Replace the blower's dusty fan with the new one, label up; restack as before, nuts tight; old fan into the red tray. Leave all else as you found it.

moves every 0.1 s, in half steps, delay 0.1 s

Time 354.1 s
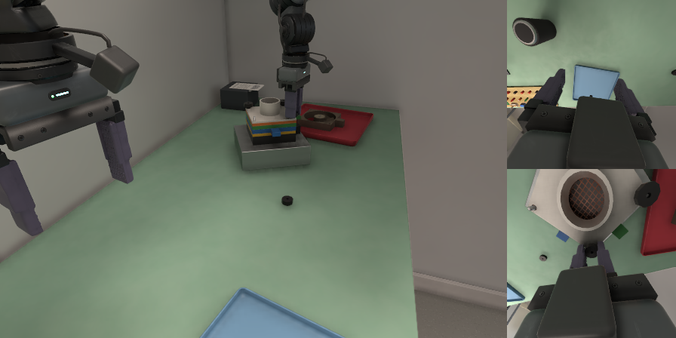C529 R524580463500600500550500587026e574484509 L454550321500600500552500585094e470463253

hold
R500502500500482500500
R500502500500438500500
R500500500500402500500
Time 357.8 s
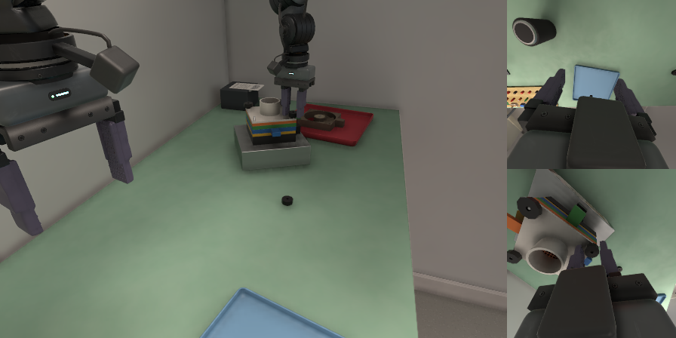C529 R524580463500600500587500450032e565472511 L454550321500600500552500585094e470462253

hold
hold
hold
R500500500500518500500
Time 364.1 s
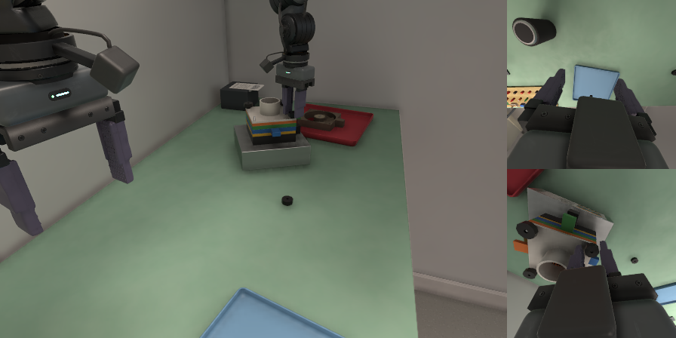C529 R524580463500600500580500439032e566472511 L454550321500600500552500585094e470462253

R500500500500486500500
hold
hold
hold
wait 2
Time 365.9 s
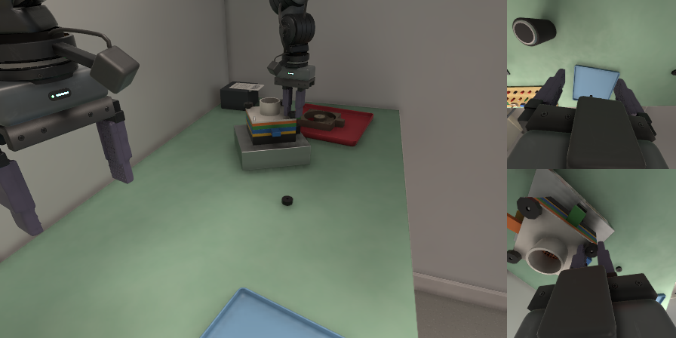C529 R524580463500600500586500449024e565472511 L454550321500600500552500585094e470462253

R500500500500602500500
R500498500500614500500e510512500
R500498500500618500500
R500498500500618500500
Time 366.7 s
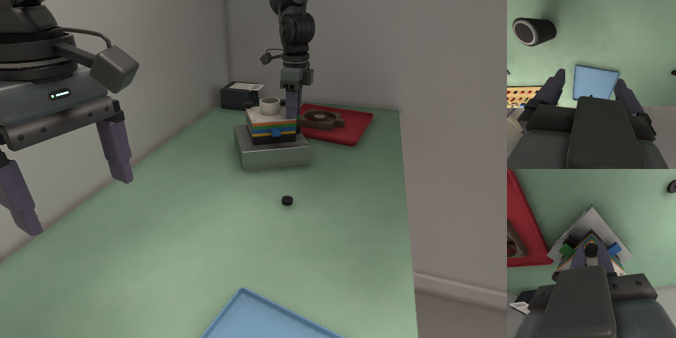C529 R524580463500600500442500419024e570478510 L454550321500600500552500585094e470462253

R500502500500616500500
R500504500500618500500
R500504500500618500500
R500506500500616500500e506510499
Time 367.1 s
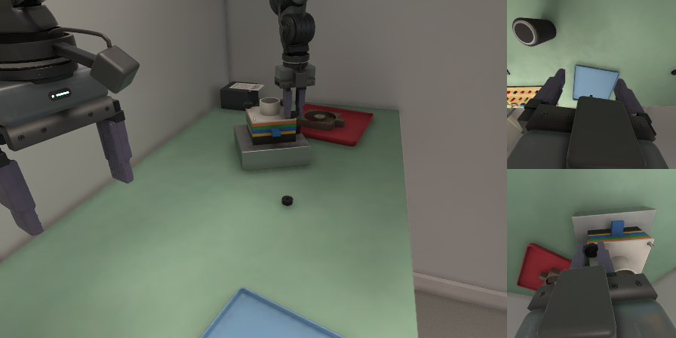C529 R524580463500600500400500506024e572480510 L454550321500600500552500585094e470462253

R500506500500612500500
R500506500500604500500
R500506500500594500500
R500506500500584500500
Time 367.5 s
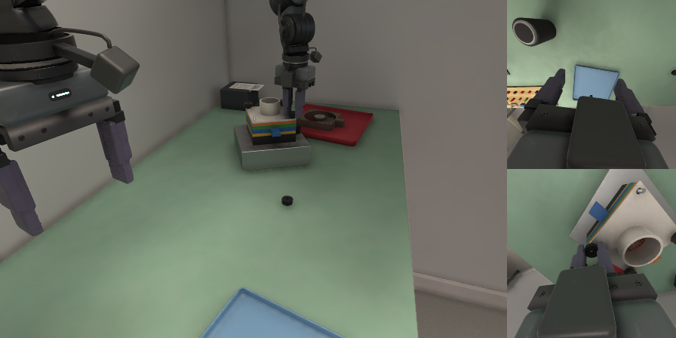C529 R524580463500600500428500569024e573482509 L454551321500600500552500585094e470462253

R500506500500578500500e502504500
R500506500500574500500
R500506500500568500500
R500506500500562500500
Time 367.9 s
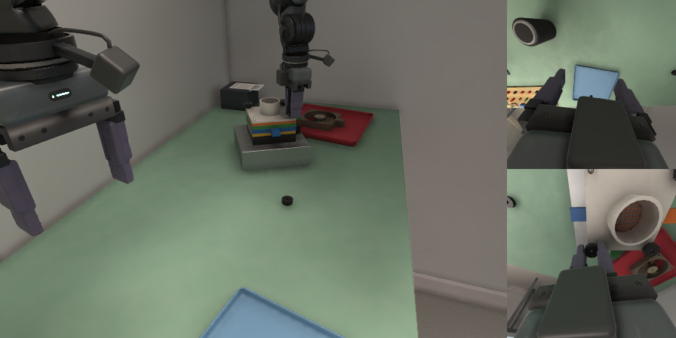C529 R524580463500600500478500598024e574483509 L454551321500600500552500585094e470462253

R500506500500556500500
R500506500500546500500
R500504500500534500500
R500502500500518500500
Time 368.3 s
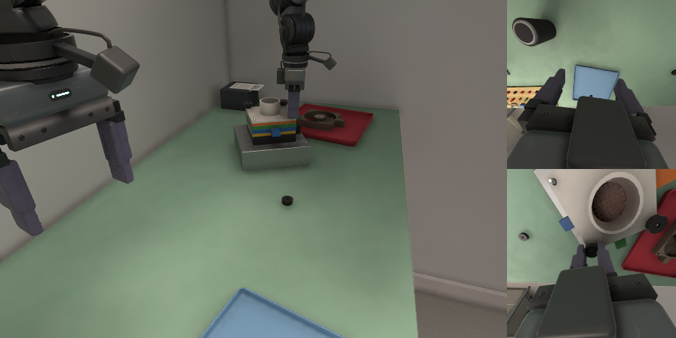C529 R524580463500600500515500599024e574484509 L454550321500600500552500585094e470462253

R500498500
hold
hold
hold
R500498500500536500500
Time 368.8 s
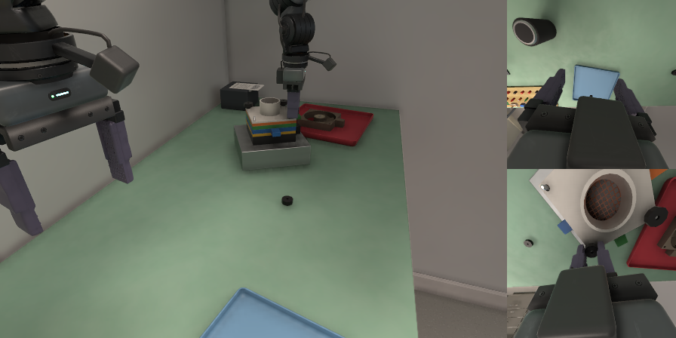C529 R524580463500600500520500598024e575484509 L454550321500600500552500585094e470462253

R500498500500564500500e500500500
R500498500500546500500
R500498500500518500500
hold
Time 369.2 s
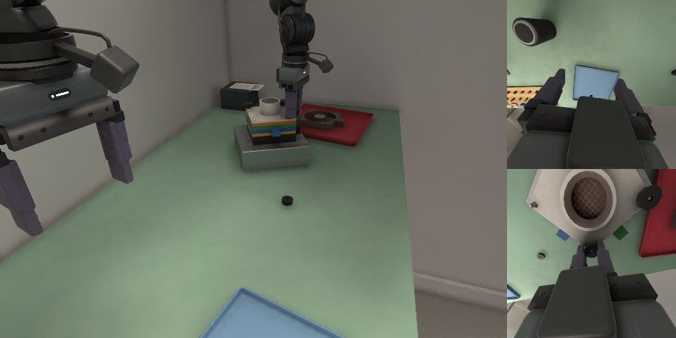C529 R524580463500600500548500588024e575485509 L454550321500600500552500585094e470462253

hold
R500498500500502500512
hold
hold
hold
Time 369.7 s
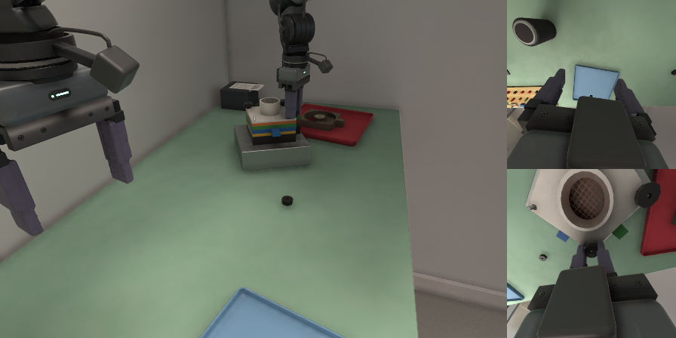C529 R524580463500600500549500587024e575485509 L454550321500600500552500585094e470462253

hold
hold
hold
hold
R500486500
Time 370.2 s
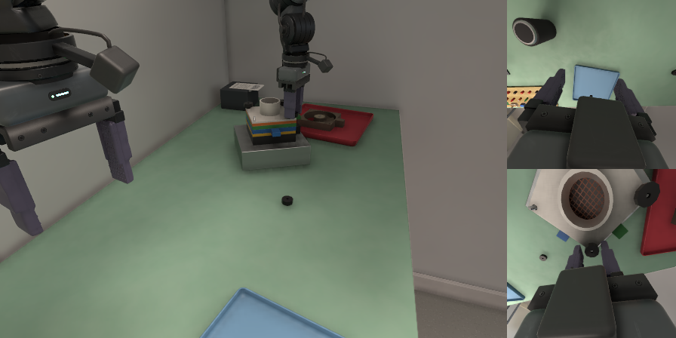C529 R524580463500600500549500587036e575484509 L454550321500600500552500585094e470462253

R499472496500494500500
R496474474500462500500e476488502
R492482449500428500500e442482498
R488498433500408500500e416480492
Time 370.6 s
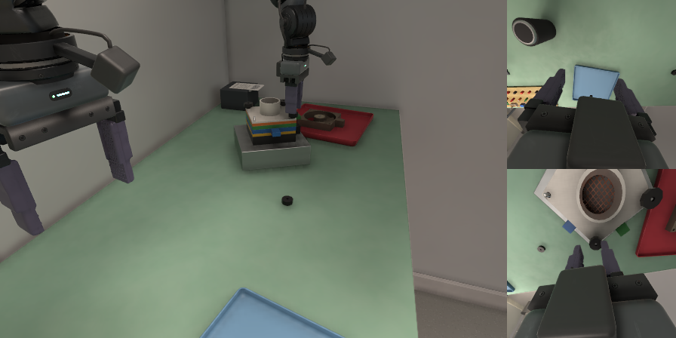C529 R523575455500600500514500599036e569481509 L454550321500600500552500585094e470462253

R489512429500400500500e413498482
R493524428500398500500e423520471
R491532428500398500500e428530464
R489538431500398500500e430532459
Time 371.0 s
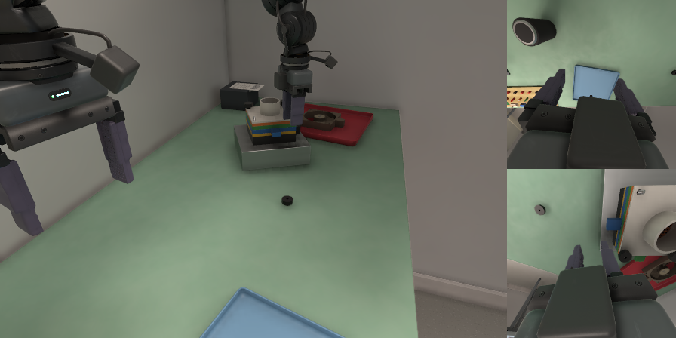C529 R521580441500600500447500585036e551484503 L454550321500600500552500585094e470462253

R492542432500398500500e433532454
R490544434500398500500e435528452
R491546436500398500500e443532450
R491548436500398500500e452538448
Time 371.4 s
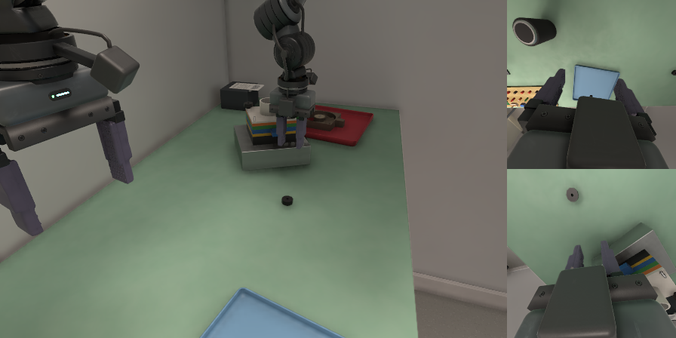C529 R519590426500600500403500522036e536491492 L454550321500600500552500585094e470462253

R493548438500398500500e454532445
R491544438498402500500e449518442
R491542445500408500500
R494534456500426502500
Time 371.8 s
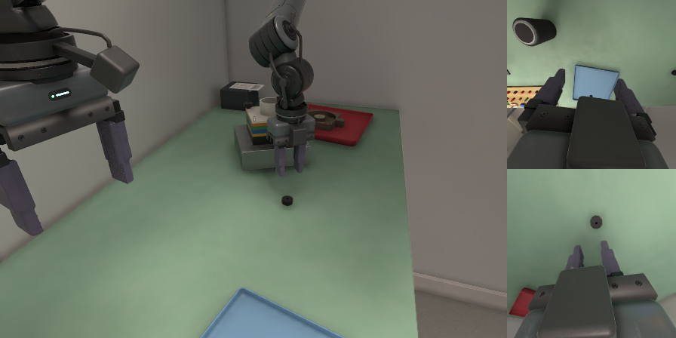C529 R517601411500600500417500444036e525497478 L454550321500600500552500585094e470462253

R496524468498446500500
R499514480500464500500
R497508488500480500500
R499504494500492500500
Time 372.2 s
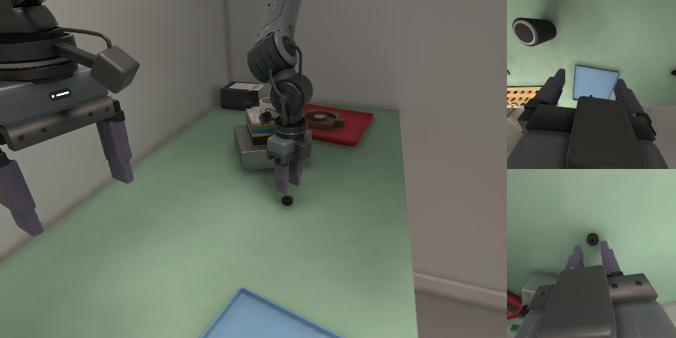C529 R517604407500600500433500426036e521498473 L454550321500600500552500585094e470462253

R500502500500498500500
hold
hold
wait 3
R500512500
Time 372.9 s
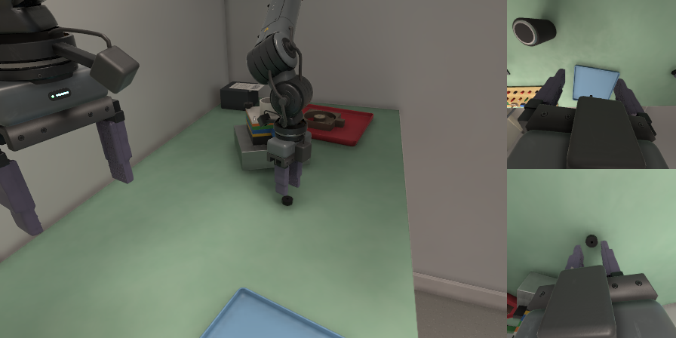C529 R517604407500600500433500425036e521498472 L454550321500600500552500585094e470462253

R500526500
R500534500
R498534500
R500526500
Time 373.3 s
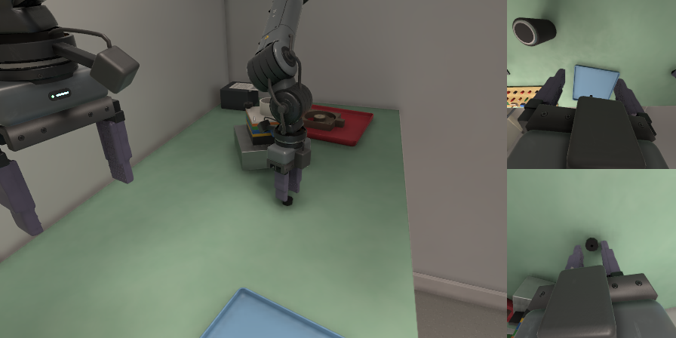C529 R517611407500600500433500426036e523502471 L454550321500600500552500585094e470462253

R500516500
R500508500
hold
hold
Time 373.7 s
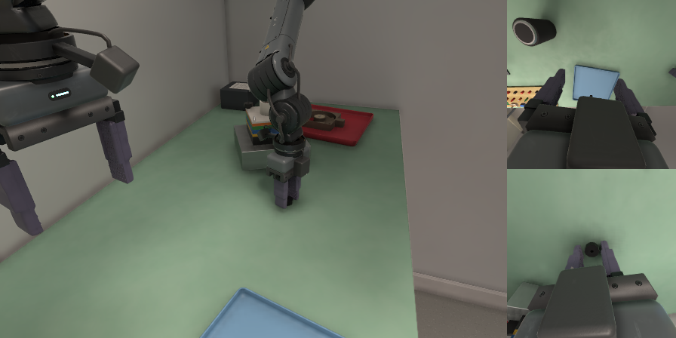C529 R517613407500600500433500426036e523503470 L454550321500600500552500585094e470462253

hold
R500500500500500500464
hold
hold
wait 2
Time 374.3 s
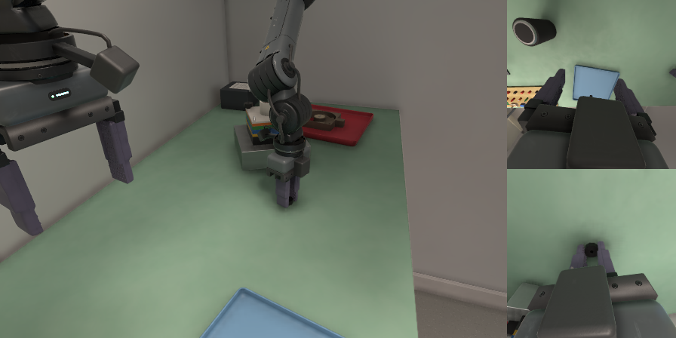C529 R517613407500600500433500426024e523503470 L454550321500600500552500585094e470462253

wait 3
R500494500
R500484500500496500500
R496468509500474500500e481466509
R493454520500446500500
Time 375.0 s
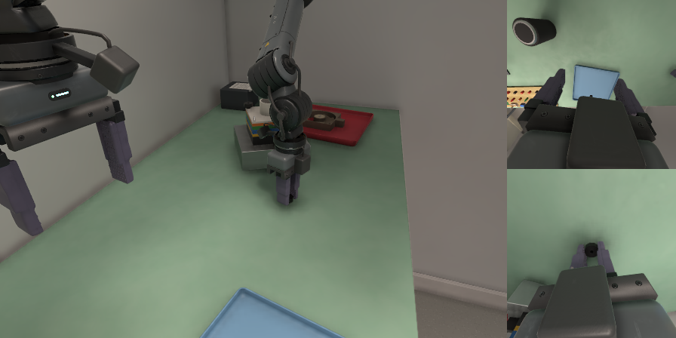C529 R517609408500600500440500420024e521499471 L454550321500600500552500585094e470462253

R485446539500424500500e491446533
R480442554500410500500e501438545
R479444565500406500500e508434551
R476448570500404500500e516436550
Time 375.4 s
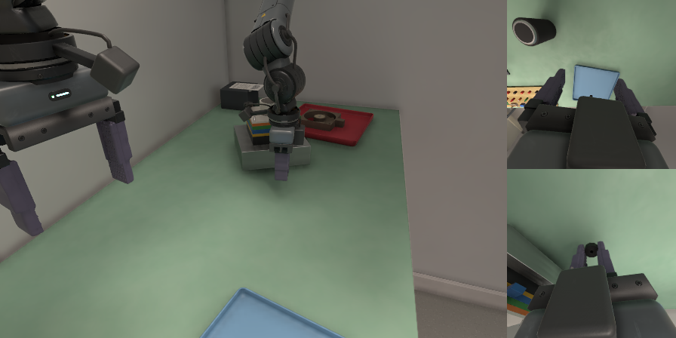C529 R512597419500600500501500400024e521485480 L454550321500600500552500585094e471463253

R476450570500402500500e524442548
R474450570500402500500e528442547
R475450568500404500500e526438541
R473450568500402500500e535448541
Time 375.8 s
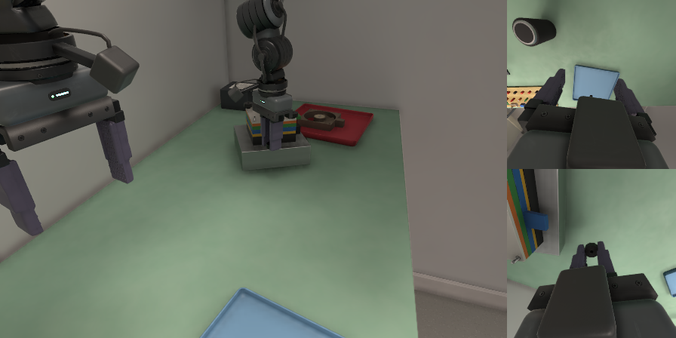C529 R506584436500600500575500434024e526471491 L454550321500600500552500585094e470462253

R474450570500402500500
R476450570500404500500e537448534
R475452568500406500500e538456530
R478458561502414500500
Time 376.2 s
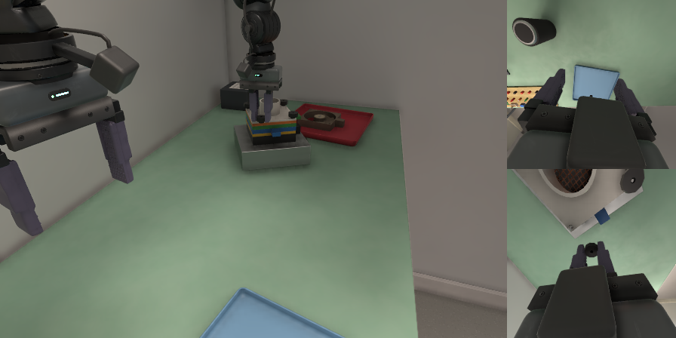C529 R501574449500600499600500492024e535461499 L454550321500600500552500585094e470462253

R481470550502430501500
R486484536500450500500
R493498520500472500500
R498508507500488500500
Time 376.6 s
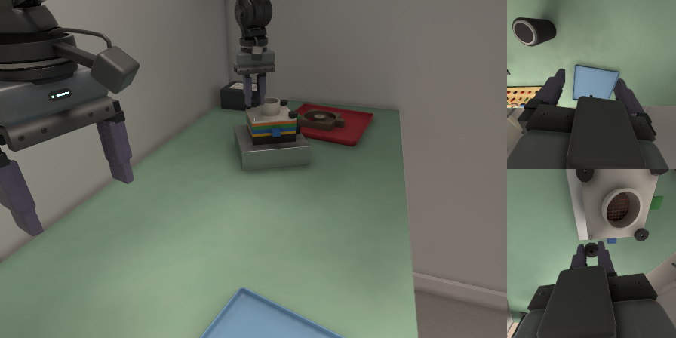C529 R498570458500600500595500532024e537455501 L454550321500600500552500585094e470462253

hold
hold
R500500500
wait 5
R500514500
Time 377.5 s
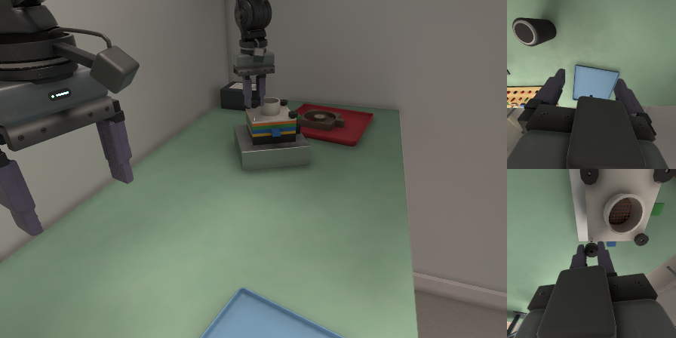C529 R498571458500600500594500533024e537455501 L454550321500600500552500585094e470462253

R500528500
R501528498
R500520500
R500516500
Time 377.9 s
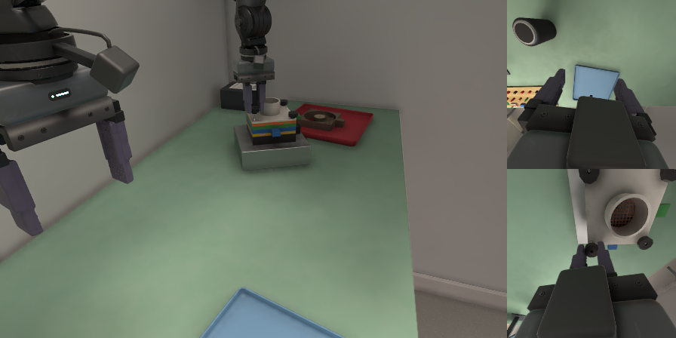C529 R498576458500600500594500533024e536459500 L454550321500600500552500585094e470462253

R500514500
hold
hold
hold
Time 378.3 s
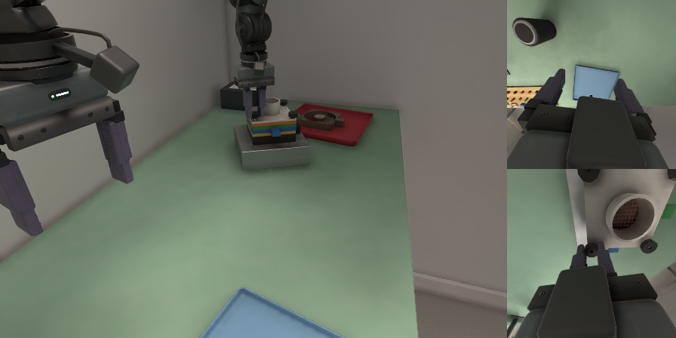C529 R498578458500600500594500533024e536460500 L454550321500600500552500585094e470462253

R500506500
R500512500500506500500
R500510500500546500500
R500504500500588500500
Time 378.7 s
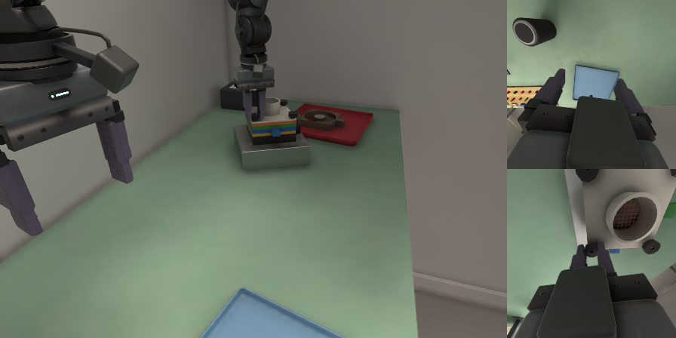C529 R498580458500600500598500519024e536462500 L454550321500600500552500585094e470462253

R500504502500606500500
R500504502500610500500
R500504502500612500500e514524505
R500504502500612500500
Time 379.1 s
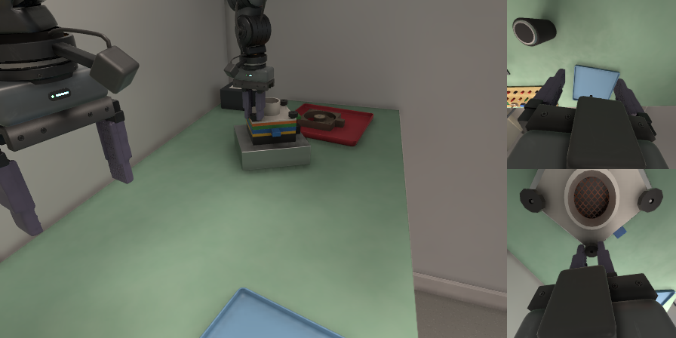C529 R497580458500600500580500440024e540468501 L454550321500600500552500585094e470462253

R502504501500612500500
R502504501500612500500
R502504500500610500500
R502502500500610500500e513520503
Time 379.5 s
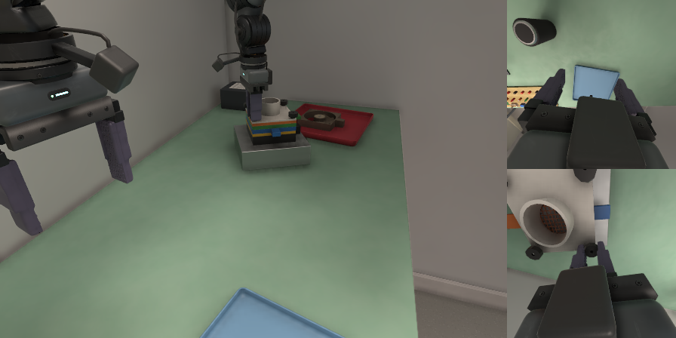C529 R497580458500600500509500400024e543473502 L454550321500600500552500585094e470462253

R502502500500612500500
R502502500500612500500
R502502500500610500500
R502502500500610500500e513518501
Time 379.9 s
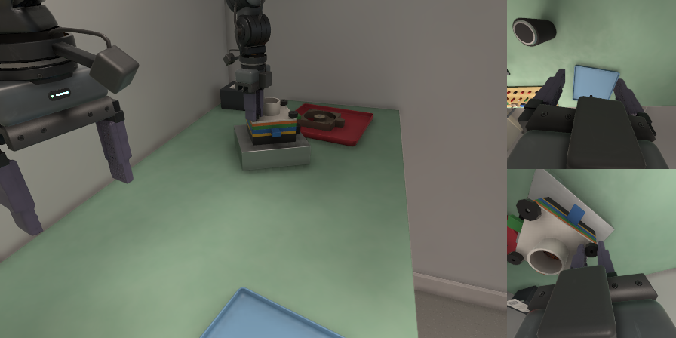C529 R497580458500600500431500428024e546478503 L454550321500600500552500585094e470462253

R502502500500610500500
R502502500500610500500
R501502498500610500500
R500502498500610500500e510516500
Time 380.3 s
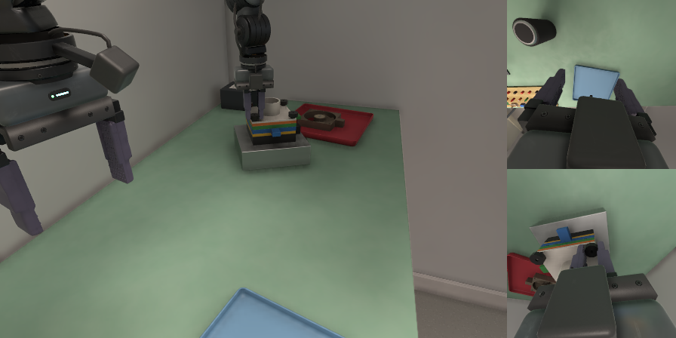C529 R498580458500600500400500504024e548483502 L454550321500600500552500585094e470462253

R500502498500610500500
R500502498500610500500e504506501
R500502498500610500500e499496502
R500502498500610500500
